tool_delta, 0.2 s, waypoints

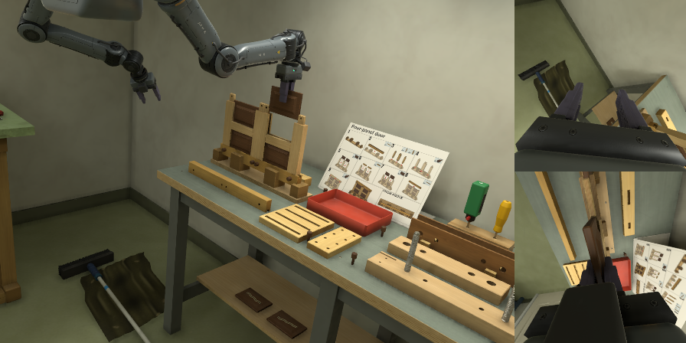R 140 293 1610, 1 100 0, 70 0 71, 17. L -417 414 1909, 24 79 57, 96 -30 0, 58. Base. Camera 1452, 4 34 94, 99 -12 0

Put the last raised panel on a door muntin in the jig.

R500500505500500500483 L500500500 B500500500
